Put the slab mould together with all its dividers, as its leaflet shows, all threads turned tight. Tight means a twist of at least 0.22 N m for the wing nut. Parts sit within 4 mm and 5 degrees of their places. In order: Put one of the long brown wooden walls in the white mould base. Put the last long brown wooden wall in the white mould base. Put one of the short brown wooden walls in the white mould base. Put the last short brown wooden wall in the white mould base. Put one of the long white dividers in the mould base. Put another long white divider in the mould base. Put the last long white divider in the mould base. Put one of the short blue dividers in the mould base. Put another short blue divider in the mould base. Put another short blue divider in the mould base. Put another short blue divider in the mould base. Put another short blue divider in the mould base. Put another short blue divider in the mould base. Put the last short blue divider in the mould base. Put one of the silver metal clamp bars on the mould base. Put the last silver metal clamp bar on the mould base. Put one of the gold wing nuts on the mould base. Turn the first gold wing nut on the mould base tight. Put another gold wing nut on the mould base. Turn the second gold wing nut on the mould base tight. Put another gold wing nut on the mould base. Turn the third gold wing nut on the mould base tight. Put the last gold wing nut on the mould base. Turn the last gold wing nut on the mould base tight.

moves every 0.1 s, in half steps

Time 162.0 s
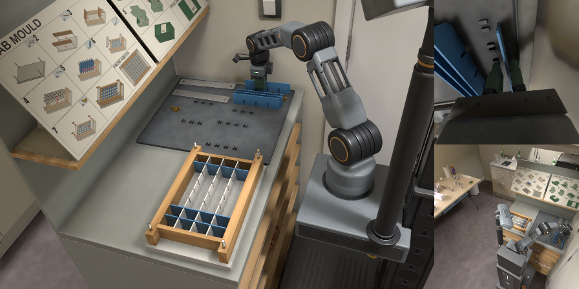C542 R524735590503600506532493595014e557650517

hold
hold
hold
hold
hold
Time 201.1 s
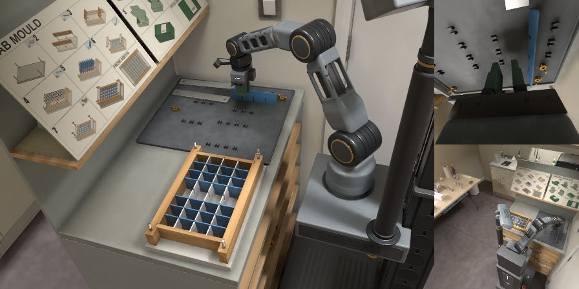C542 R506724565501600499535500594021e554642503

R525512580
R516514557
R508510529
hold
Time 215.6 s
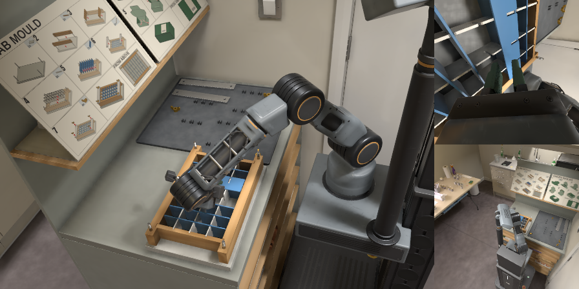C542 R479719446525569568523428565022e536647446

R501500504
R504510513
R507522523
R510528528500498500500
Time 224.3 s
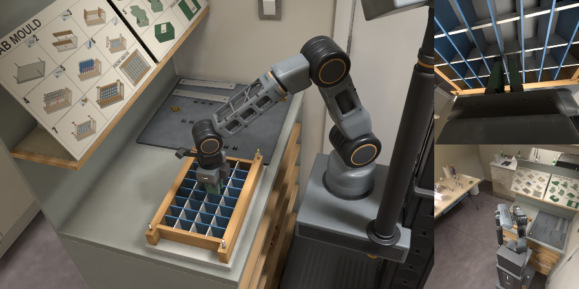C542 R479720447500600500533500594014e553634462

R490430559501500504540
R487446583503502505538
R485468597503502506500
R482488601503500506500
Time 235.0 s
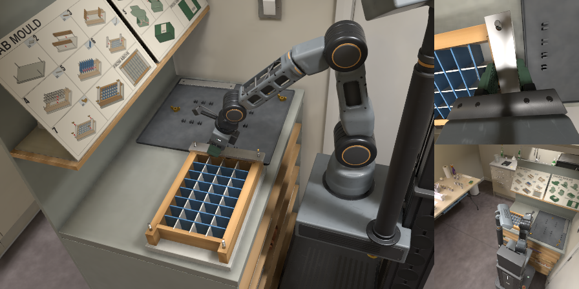C542 R479723490462592514533500594038e567629471

hold
hold
hold
hold
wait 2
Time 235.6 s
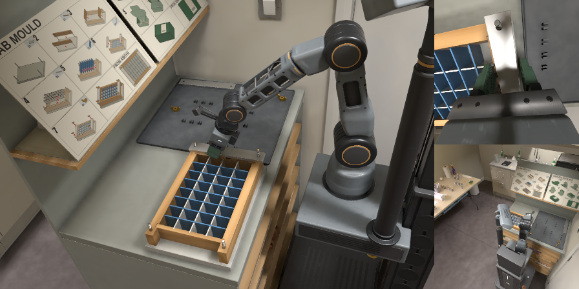C542 R479723490462592514533499594049e567630471

R501472506500502500500
R502446518500508500500
R501446551501520496500
R499464583499530492500
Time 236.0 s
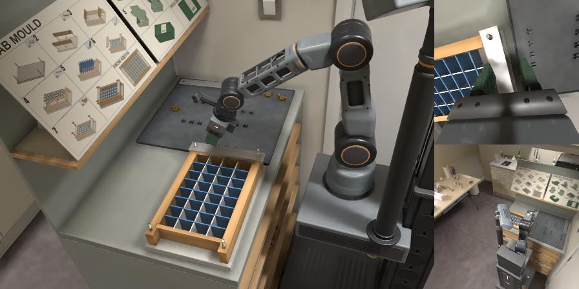C542 R479715495465592517540499592049e570629471

R499488599499536492500
R500506603501538494500
R500516603503540494500
R500520603505540495500
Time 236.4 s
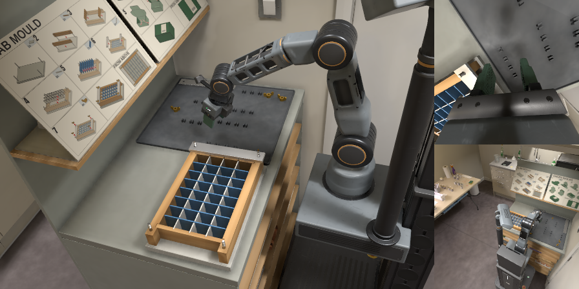C542 R479715520477594526567496574049e563631476

R500522607505540497500
R500524607506540497500
R500524605508540497500
R500522603508538499500
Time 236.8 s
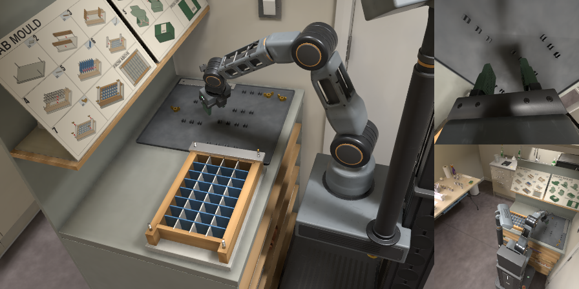C542 R479720543489593536586491551049e552636485

R500522605510538499500
R500522605512538500500
R500522603512540502500
R498522603514538504500
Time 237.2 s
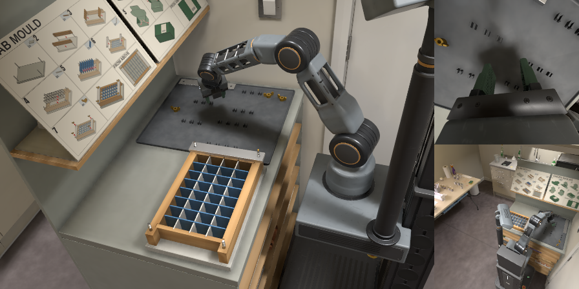C542 R479724563499590543596488527049e543644496

R498522605516538504500
R500522605516538504500
R500520603516536504500
R498520603517534506500
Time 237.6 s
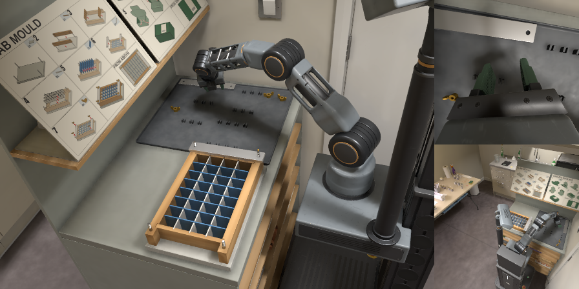C542 R479729589511584553599491494049e535657508

R496522602519534507500
R499520599519532507500
R499518585517526506500
R498514562513520506500
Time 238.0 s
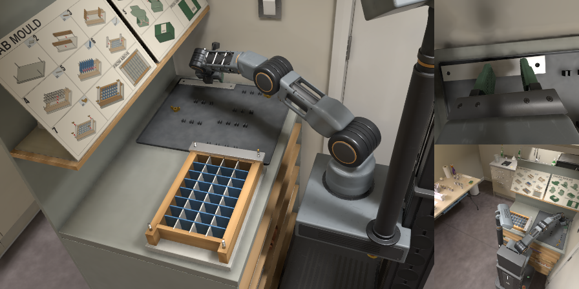C542 R479733607519579559596496473049e529677519

R497508534510510503500
hold
R500498500502500500500
hold
hold
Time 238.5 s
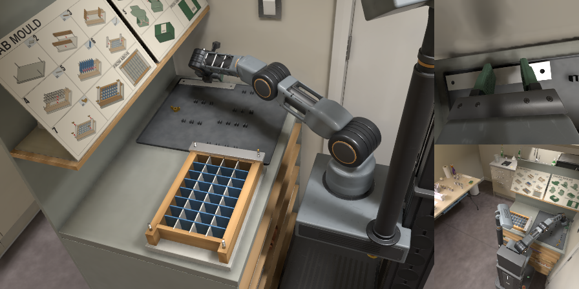C542 R479734611521576561595499468049e528684521

hold
hold
R500504500
R500508500
R500510498
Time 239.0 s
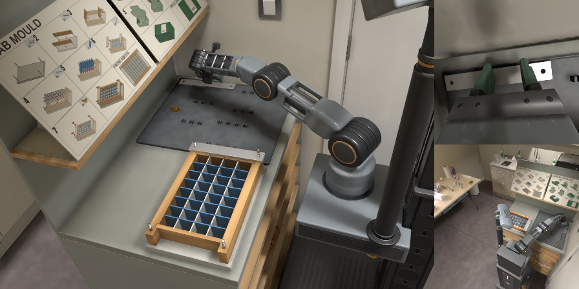C542 R479735611521576561595499468049e528684521

R500510498
R500512500
R500516502
R500512502
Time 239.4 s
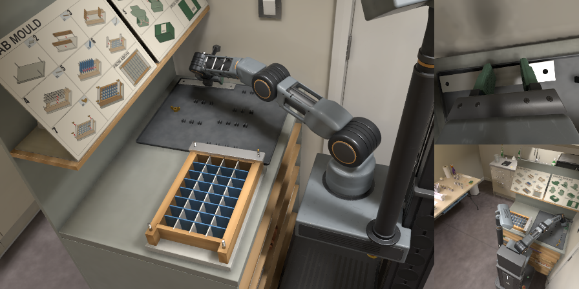C542 R479737611521576561595499468049e528685521

R500510500
R496508487
R491508475
R488508466
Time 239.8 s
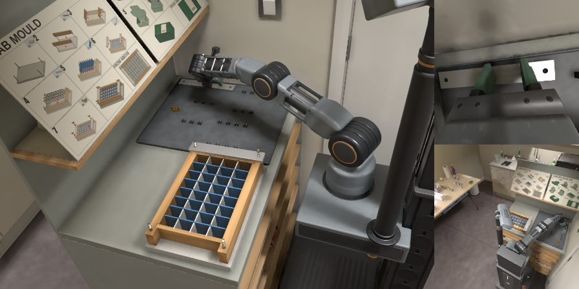C542 R478737608521576562595499469049e527683520

R488508468
R491508477
R494508485
R497508492
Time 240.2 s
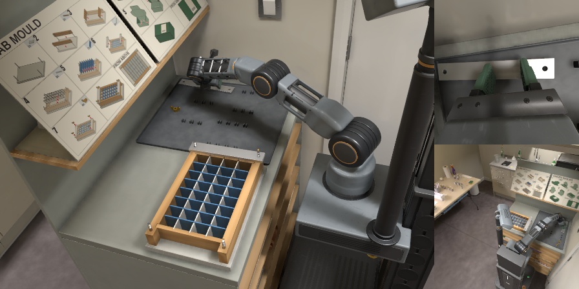C542 R476737604521576562595499469049e527679518

hold
R499504496
R499496496
R499484496
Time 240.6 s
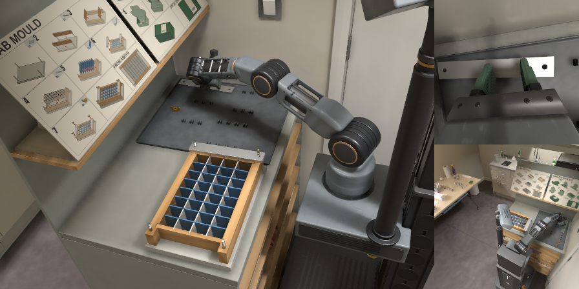C542 R476737603521576561595499469049e527678517

R500474498
R500482500
hold
hold
hold
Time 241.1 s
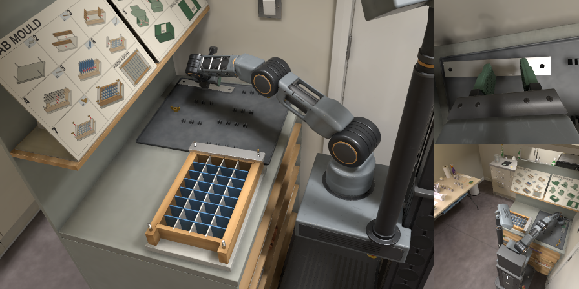C542 R476734603521576561595499468049e527677517

hold
R502496500489486494500
R506494499479472489500
R510498497472458484500
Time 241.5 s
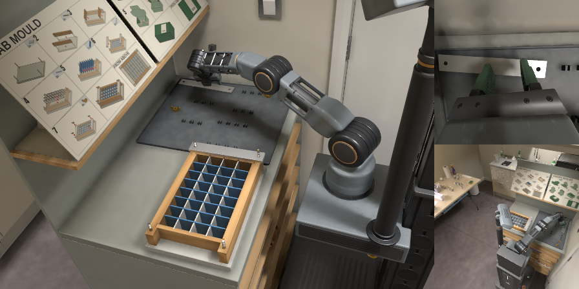C542 R477733603517581556598491483049e528676518

R511504495466450481500
R510504497466446483500
R510504497467442487500
R513504496469440490500
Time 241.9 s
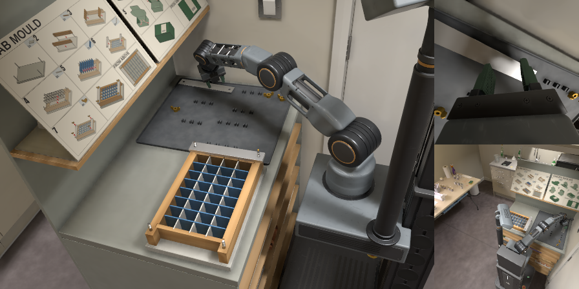C542 R479734602507592538594481528049e532675521

R511502495471438492500
R510502497474438496500
R510504497476438499500
R511502495478438501500
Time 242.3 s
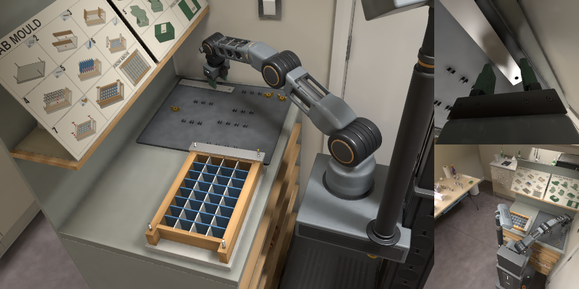C542 R482734601496598520570489571049e536676525

R511504495479440503500
R508508497483450504500
R506512499489462505500
R502508498494480503500
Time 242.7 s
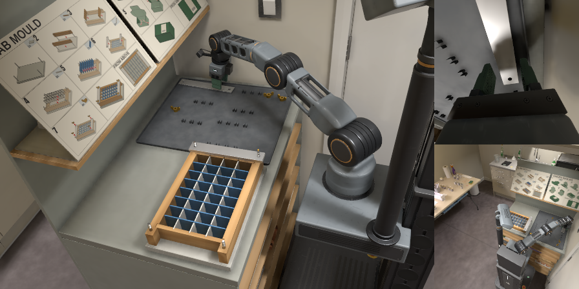C542 R483736601488599506542499591049e538680528

R502502498
R500502500500500500500
R500500500
hold
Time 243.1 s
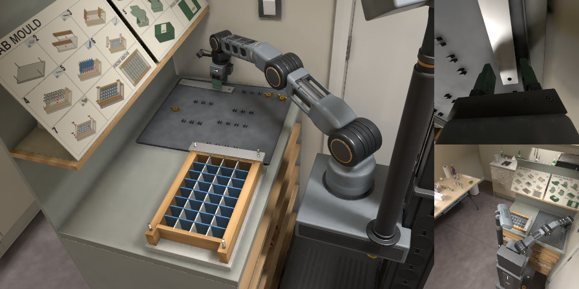C542 R483736601488599505541500591049e538680529

hold
hold
R500506500
R502512498
R502516498
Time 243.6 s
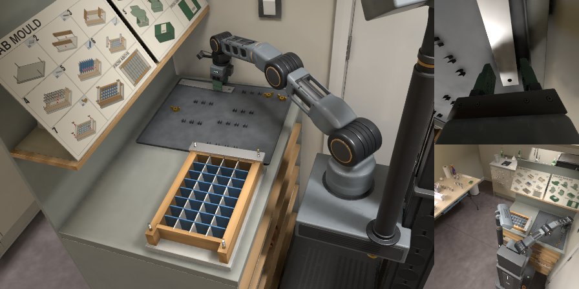C542 R484738600488599505541500591049e538680529

R500514500
R500518500
R500518500
R500512500
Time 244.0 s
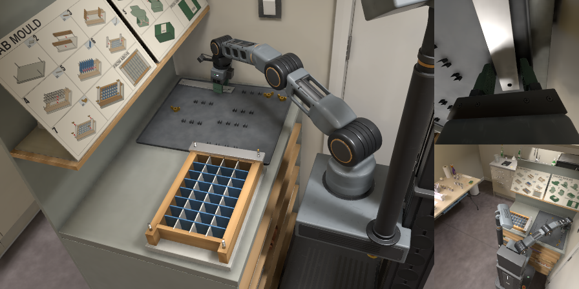C542 R484742600488599505541500591049e538681529

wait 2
R500498500500500500460
R500500500500500500460
R500500500500500500460
hold
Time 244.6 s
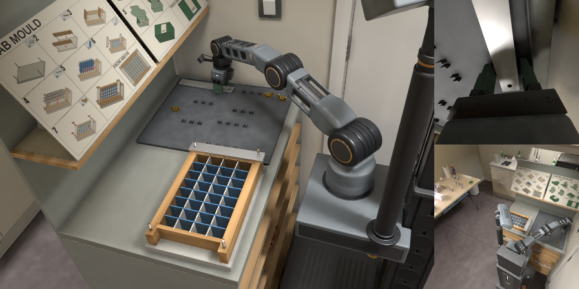C542 R484742600488599505541500591047e538681529

hold
R500500500500500500460
R500500500500500500490
R500500500500500500490
R500500500500500500490
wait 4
R499470494
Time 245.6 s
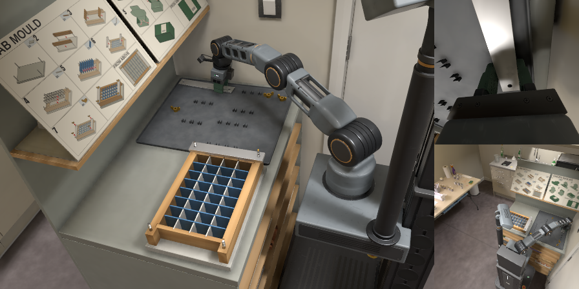C542 R484742600488599505541500591038e538681529

R498440486
R499420466
R498418441
R497430421
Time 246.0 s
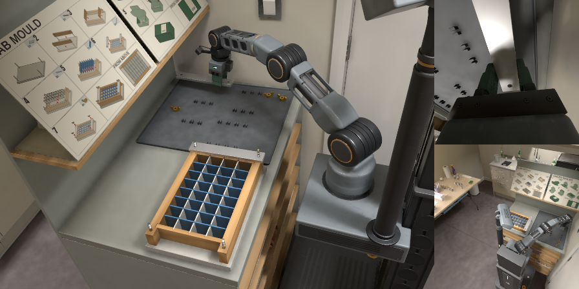C542 R483727593488599505541500591038e540667522

R494448408500498500500
R495466402
R496476398
R494482394500498502500
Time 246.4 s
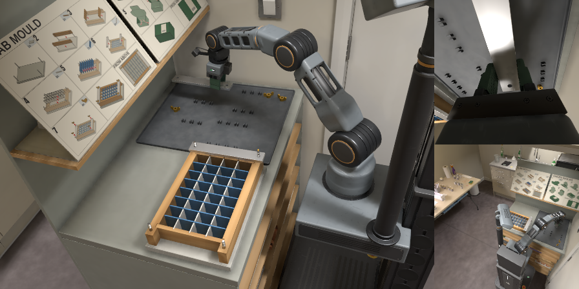C542 R482719572489599506541499591038e544650508

R495488392
R496492395
R496492397
R494492396500498500500
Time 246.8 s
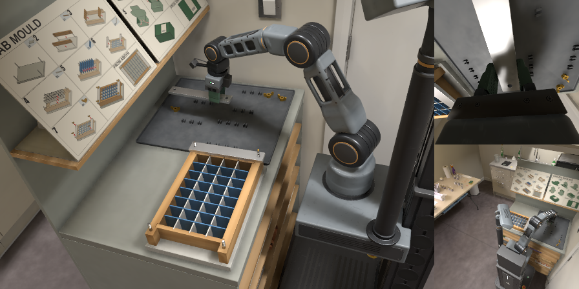C542 R482717551488599506540499592038e550639494

R494492394
R494492394
R494492394498498502500
R494492394
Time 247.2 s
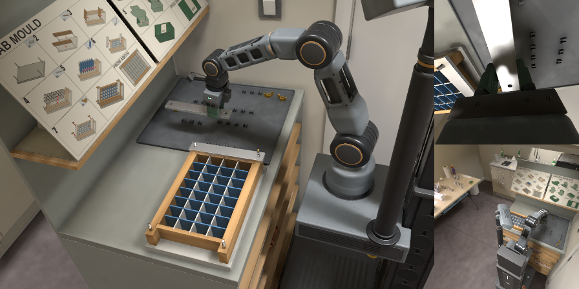C542 R480715524488599506539499592038e555634483

R494492396500498500500
R494492394
R494492394
R494492396500498502500
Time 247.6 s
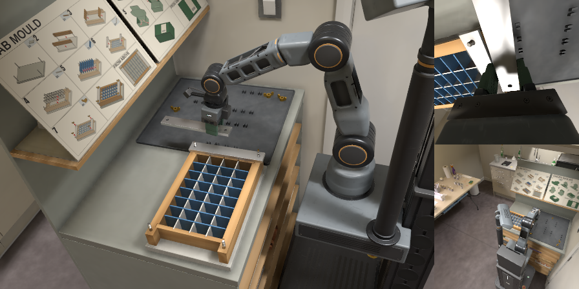C542 R479714504489599506538499593038e560631475

R494492394
R494490394
R494492396498498500500
R494492396
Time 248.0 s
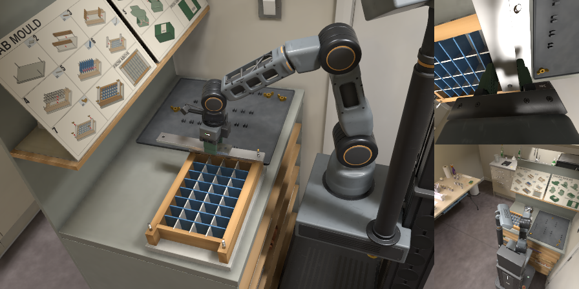C542 R478712478489599506537499593038e563630470

R492492394
R493490392500498502500
R493492392
R492492394
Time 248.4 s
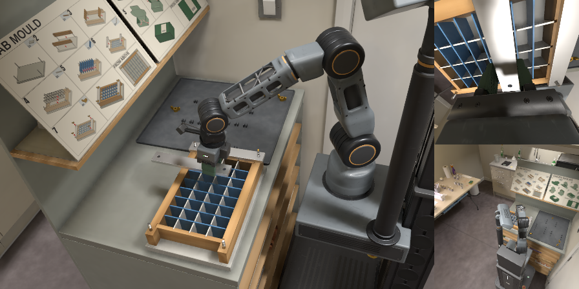C542 R477711454488599506536499593038e562631465

R492492394
R494492394
R494492394500498502500
R492492394
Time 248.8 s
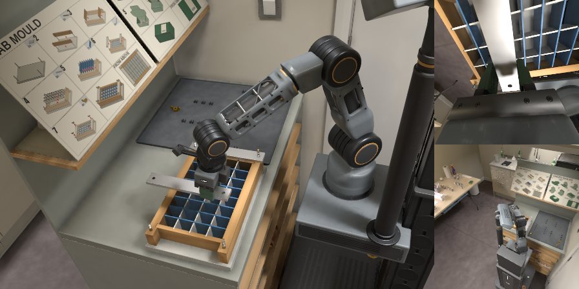C542 R476710431488599506535499594038e557633459

R492494394498498500500
R494500396498498500500
R493510402
R496526429500498502500
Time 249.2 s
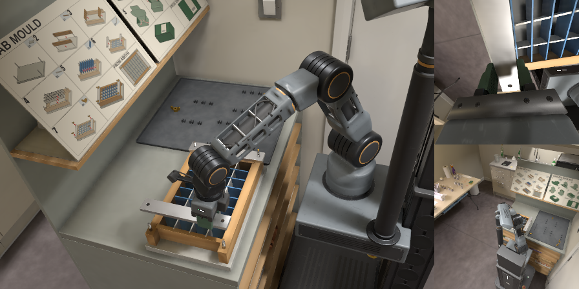C542 R475710408488599506534499594038e551637449

R497536459
R498524484
R499508496
hold
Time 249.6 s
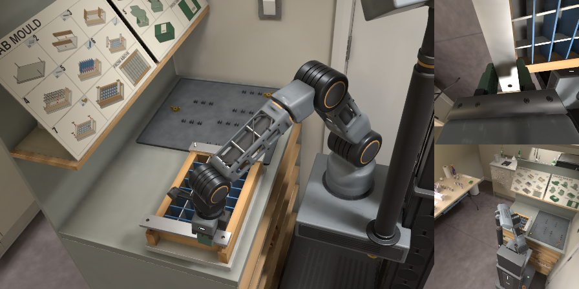C542 R475716402488599505534499594038e548639446

hold
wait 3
R498500498502500502500
R497504495
R497510495502500500500
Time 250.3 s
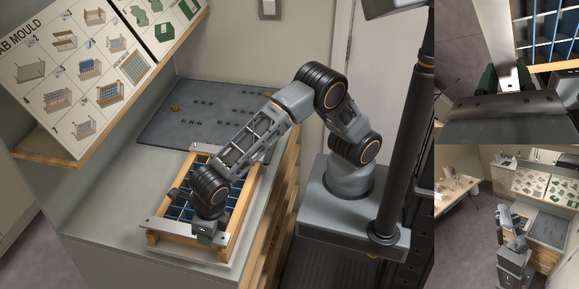C542 R475716402487599506534499594038e548640445

R498514500
hold
R502506500
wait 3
R502506502
hold
R504506503
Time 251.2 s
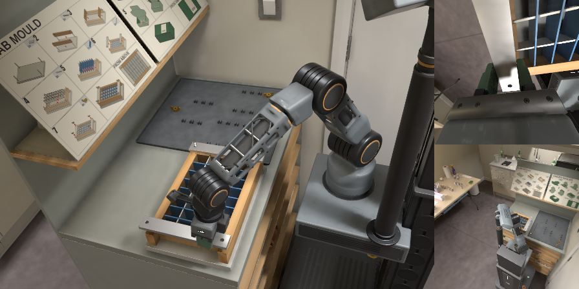C542 R474717402487599506534499594038e547640445

hold
R502506500
R502506498
R500506498
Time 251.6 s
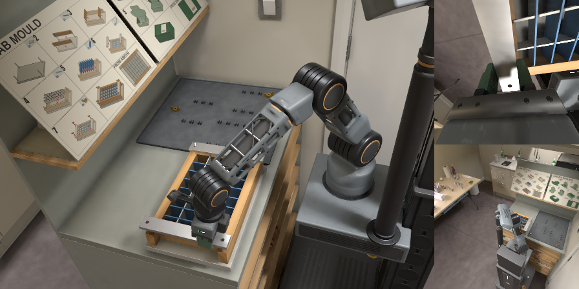C542 R475717402487599506534498594038e547640445

R498506498
R498506500
R498506502
hold
R499506504
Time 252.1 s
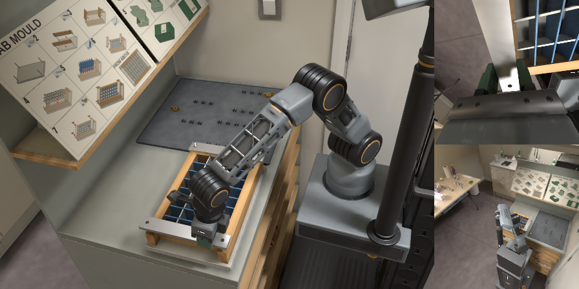C542 R474717401487599506534499594038e547640444

R500506502
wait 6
R501506504
hold
R503506505
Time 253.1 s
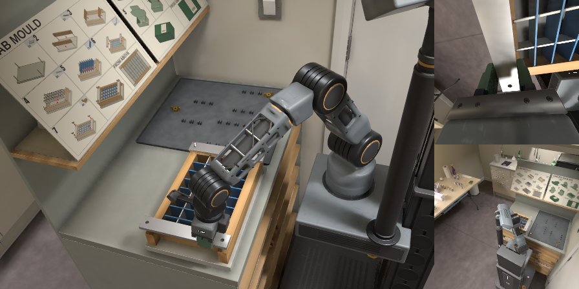C542 R474717402487599506534499594038e547640445

R504506501
R504506499
R503506496
R499506496
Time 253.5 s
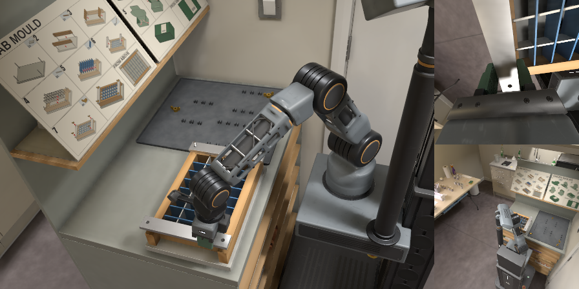C542 R475717401487599507534498594038e547640444

R496506497
R496506501
R495506503
R497506506
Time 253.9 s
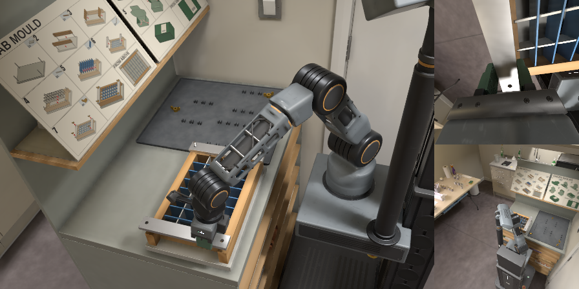C542 R474717401487599506534498594038e547640444

R499506506
R501506504
R504506503
hold
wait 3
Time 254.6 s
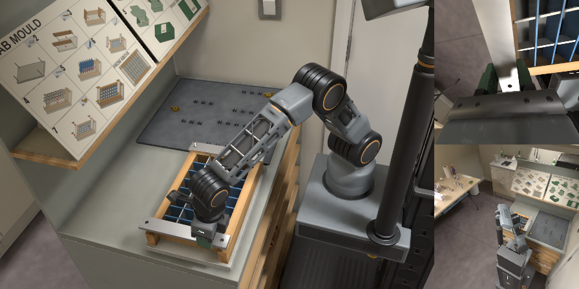C542 R474718402487599506534499594038e547640445

hold
R502494502
R504486503
R502484500
R500492500
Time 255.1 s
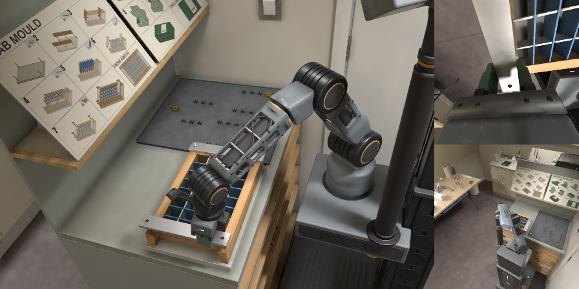C542 R475716402488599506534498594038e548640445

hold
hold
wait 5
R500500500
R502504500
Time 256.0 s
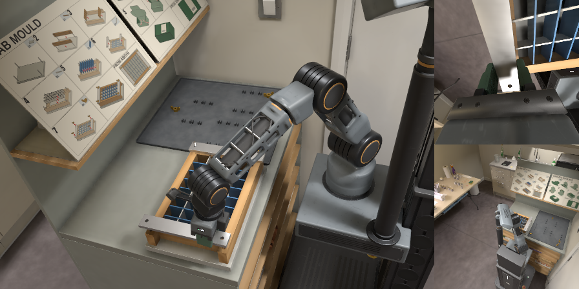C542 R475716402488599506534498594038e548640445

R502510500
R502514500
R500510500
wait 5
R502506502
hold
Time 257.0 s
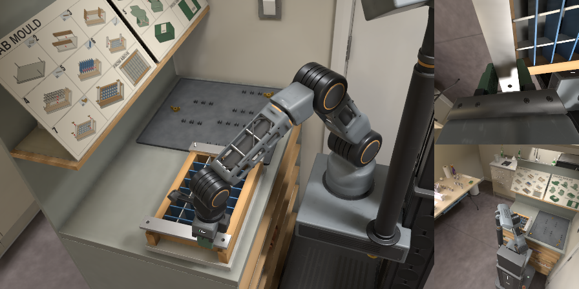C542 R475718402487599506534499594038e547640445

R502506500
hold
R502506498
R500506498
R498506498
hold
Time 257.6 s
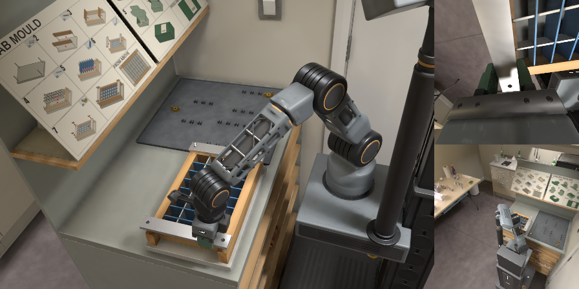C542 R475718402487599507534498594038e547640444

R498506500
R498506502
R499506504
R500506502
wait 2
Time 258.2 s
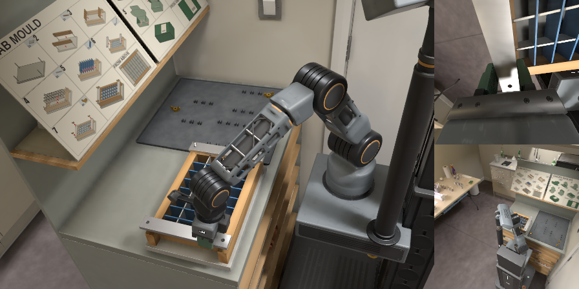C542 R475718401487599506534499594038e547640445

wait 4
R502506502
R501506504
R503506505
R504506501
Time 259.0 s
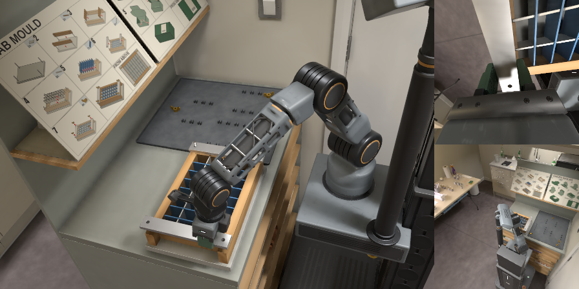C542 R475718402487599506534499594038e548640445

R502506498
R501504496
R499504496
R496504497
